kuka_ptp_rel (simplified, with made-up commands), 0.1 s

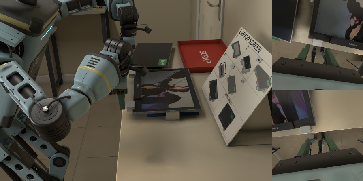R joints 84 48 -49 116 83 -104 57, 453 -220 94, -1 19 -98, 4 -98 -19, 52. L joints 128 34 -102 107 97 -82 71, 479 133 104, 1 0 -100, -1 -100 0, 52. Torso joints 406. Base. Camera 539 -1260 657, -3 89 -45, 100 1 -5

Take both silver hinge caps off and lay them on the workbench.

R: PTP_REL {A1 5.21, A2 -4.29, A3 -6.44, A4 -3.08, A5 -0.73, A6 -0.58, A7 3.23}
L: PTP_REL {A1 -0.14, A2 0.00, A3 -0.07, A4 -0.02, A5 -0.08, A6 0.09, A7 -0.01}
L: GRIP(52.8)
SET_torso({t1 0.8})
